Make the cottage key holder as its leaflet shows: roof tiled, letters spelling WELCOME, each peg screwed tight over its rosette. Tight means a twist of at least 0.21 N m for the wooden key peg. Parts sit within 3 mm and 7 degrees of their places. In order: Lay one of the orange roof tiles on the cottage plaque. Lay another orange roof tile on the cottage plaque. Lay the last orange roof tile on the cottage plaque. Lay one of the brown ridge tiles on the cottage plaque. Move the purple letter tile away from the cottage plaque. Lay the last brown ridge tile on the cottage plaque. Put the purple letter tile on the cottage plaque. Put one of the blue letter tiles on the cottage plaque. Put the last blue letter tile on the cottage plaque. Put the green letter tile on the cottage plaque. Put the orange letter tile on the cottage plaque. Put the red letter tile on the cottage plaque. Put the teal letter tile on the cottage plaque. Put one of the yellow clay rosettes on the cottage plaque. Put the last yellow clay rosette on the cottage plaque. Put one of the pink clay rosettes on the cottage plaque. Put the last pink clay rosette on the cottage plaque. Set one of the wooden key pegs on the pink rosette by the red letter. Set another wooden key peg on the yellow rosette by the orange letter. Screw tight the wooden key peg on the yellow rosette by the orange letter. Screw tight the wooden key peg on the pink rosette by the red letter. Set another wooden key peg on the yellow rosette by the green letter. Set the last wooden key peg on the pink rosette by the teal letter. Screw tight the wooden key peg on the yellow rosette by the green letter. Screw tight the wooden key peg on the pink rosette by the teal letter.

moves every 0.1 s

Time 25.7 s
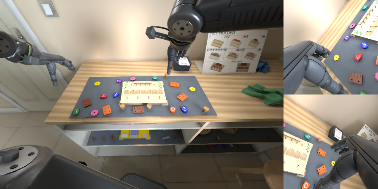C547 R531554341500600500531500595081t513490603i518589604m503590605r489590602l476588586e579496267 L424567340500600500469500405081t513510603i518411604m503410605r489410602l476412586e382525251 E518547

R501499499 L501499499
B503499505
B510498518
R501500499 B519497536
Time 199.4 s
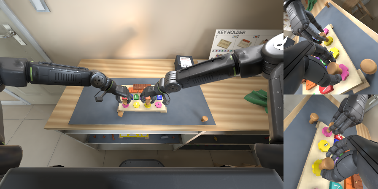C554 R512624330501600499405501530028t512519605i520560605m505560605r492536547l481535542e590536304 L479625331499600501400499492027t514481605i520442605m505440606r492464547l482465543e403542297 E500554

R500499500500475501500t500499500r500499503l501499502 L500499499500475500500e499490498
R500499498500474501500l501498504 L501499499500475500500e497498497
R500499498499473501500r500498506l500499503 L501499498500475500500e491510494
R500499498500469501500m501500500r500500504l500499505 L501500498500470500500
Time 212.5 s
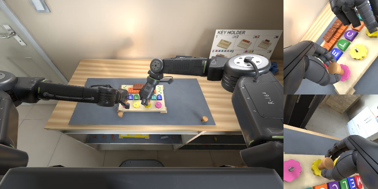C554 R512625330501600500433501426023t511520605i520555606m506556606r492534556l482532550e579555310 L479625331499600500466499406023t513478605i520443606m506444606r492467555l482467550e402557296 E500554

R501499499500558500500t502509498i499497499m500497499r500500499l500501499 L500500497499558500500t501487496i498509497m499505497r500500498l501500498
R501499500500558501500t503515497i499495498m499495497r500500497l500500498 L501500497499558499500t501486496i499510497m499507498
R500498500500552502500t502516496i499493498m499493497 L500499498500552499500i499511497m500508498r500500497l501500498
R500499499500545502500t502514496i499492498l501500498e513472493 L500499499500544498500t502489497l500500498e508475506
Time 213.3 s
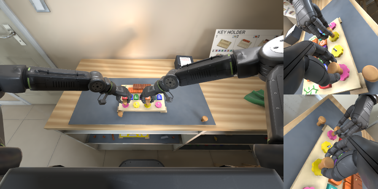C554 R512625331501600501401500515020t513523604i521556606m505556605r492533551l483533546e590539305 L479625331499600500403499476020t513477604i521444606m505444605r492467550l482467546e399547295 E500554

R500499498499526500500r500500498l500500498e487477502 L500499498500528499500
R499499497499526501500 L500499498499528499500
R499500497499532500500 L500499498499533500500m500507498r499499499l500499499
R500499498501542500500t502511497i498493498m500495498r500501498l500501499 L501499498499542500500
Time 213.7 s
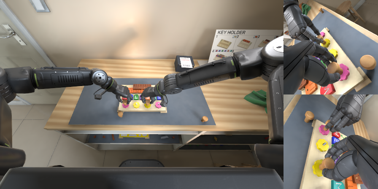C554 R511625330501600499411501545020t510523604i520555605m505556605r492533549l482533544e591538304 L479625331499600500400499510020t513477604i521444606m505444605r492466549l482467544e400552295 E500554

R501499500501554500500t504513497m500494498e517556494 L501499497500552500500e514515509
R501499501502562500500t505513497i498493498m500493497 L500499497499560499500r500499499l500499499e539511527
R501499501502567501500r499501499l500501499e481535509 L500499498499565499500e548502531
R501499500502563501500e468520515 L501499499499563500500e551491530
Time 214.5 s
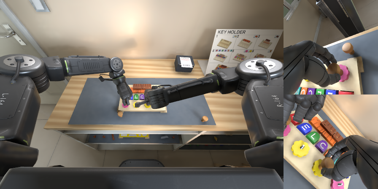C554 R511624330499600500487500599020t513522604i520555606m505555604r491535547l482535543e587556306 L479625331500600500451500587021t513478604i521446606m505445605r492465547l482465543e419553307 E500554

hold
Lt502486497r500499500
R501499499501497499500t500505499i500497499m500498499 L500499499500497501500t501493499i499503499m500502499
R501499499501492499500t500501500i500500501m499500500r500499500l500499500 L500499499501492501500t500500499i501500500m500499500r500501500
R501499498500477499500t500499500i500501500m499501500e511488495 L500499499501477501500t500501500i500499500r500501500
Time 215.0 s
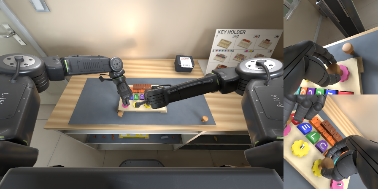C554 R511624330500600500485500599022t513521605i520556606m505556605r491535547l481535543e587555306 L479624331500600500449500586022t512479604i520445606m505444605r492464547l482465543e419553307 E500554

R500500498500459499500t500499500i499502500m500502500 L500499499501459501500t500501500i500498500m500498500
R500500499499443499500t500498500i500502500m500502500 L500499499501443500500t500502500i500497500m500498500
R500500498499435500500t500498500i500502500m500503500e515462491 L499499499501435500500t501503500i500497500m500497500e461486476
R501498498499436501500i500502500e501456497 L500499499501436499500t501502500m500498500
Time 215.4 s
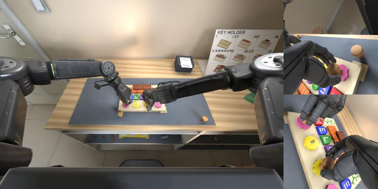C554 R511626330502600500436502577027t513519605i520559606m505559605r491534547l481535543e593549304 L479625331498600501413498548028t512482604i521442606m505441605r492465547l482465543e408551302 E500554

R501497498499443502500i500501500e488454502 L500498499501443498500t501500500i500497500r500500501l500501502
R501496500500455502500e479459505 L500498499501454498500t500499500r500501505l500501504e484481487
R500496503501468502500e483476505 L500498499501466498500i499499500l500501504e491488491
R500497504501475501500m500498499 L500499498500473499500e492493493
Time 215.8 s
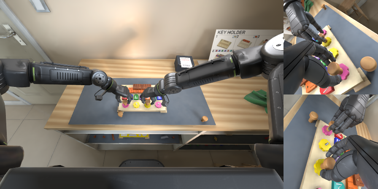C554 R512625330502600500405502531029t513519605i520560606m505561605r491534547l481535543e589535305 L479625331499600500400499494030t513482604i520439606m505440605r492466551l482467546e402544297 E500554

R500498502501476501500i500501500r500500501l501500501 L501499498500475500500r500500502e496494496
R500499499500475501500m501499500r500499503l501499503 L501499499500475500500r500500502l500500501e497497497
R501499498499475501500m501500501 L502499499500476500500l500500501e493503495
R500499498499472501500r500500505l500499505 L501499498501473500500r500500502l500500501
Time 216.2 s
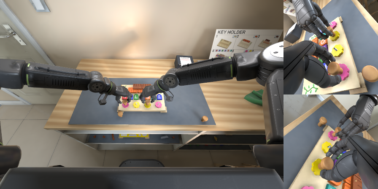C554 R512624331501600501400501505029t513518605i520561606m505559605r492534550l482534545e592543304 L479625331499600500406499467029t513482604i520440606m505440605r492466554l482467548e400542296 E500554

R500500498500467500500i500499500r500500504 L501500498501467500500l501501502
R499500498500458500500r500500503e487529506 L500499499501458500500
R500500499500449500500r500500502 L501499500502448499500
R500499499499441500500l501500501e462518516 L500498501502440499500
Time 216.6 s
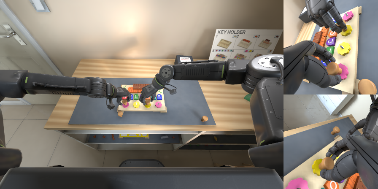C554 R512624331501600501405502470029t513518605i520560606m506560605r492534554l482533549e590553305 L479625330498600499422498437030t513482604i520440606m505440605r492466555l482468550e397550293 E500554

R500499499499436500500r500500501e451508519 L500498501503435499500e520530514
R499498499499446500500t499500500r500500501e454498516 L500497501503446499500
R499499499500466500500 L501498500502465500500
R500499499
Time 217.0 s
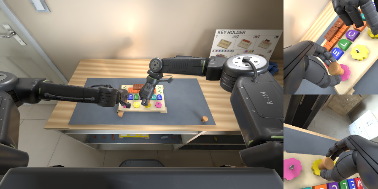C554 R512625330500600500442500418029t513518605i520560606m506560605r492534555l482533550e577555310 L479625331500600500477500403029t513482604i520440606m505440605r492466555l482468550e403559297 E500554

hold
hold
hold
R500500499500502500500t500504500i500495500m500496500 L500500499500503500500t500497500i500505500m500503500
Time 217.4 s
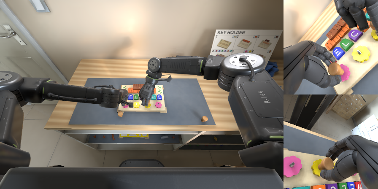C554 R511625330501600500448501414029t512518605i520560606m506560605r492534555l482533550e576555311 L479625331499600500485500401029t513482604i520440606m505440605r492466555l482468550e404559298 E500554

R500500499500508500500t500506500i500493500m500495500 L500500499500509499500t500495500i500506500m500505500
R501500499500526500500t500506500i500493500m500495500 L500500498500526499500i500506500m500505500
R501499499500544500500t500502500i500497500e533493489 L500500498500544500500t500498500i500501499m500505500e479482485
R501499499500556501500t501506498i499495498m500497498 L500500497500556500500t500498499i500504499m500501499
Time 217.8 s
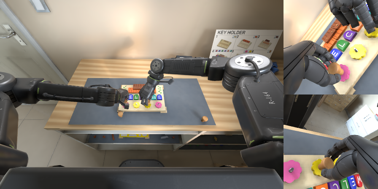C554 R512625330501600500431501428022t511521605i521555606m506556606r492534555l482533550e581554309 L480625331499600500463500407023t513479605i520443606m505444606r492466555l482468550e400557295 E500554

R502499499500558501500t503512497i499493498m499495498r500500498l500500498e537481486 L501500497499559500500t500493498i499507498m500504498r500500499l500499499
R502499499500553501500t503515496i498492497m499493497 L501499497499554499500t500488497i499510498m500506497r500500497l500500498
R501499499500546501500r500500497 L500499498500546499500m500508497e507467506
R501499498500538501500i498491497l500500498 L499498499500537498500t502489497m500509497l501500498e507483505
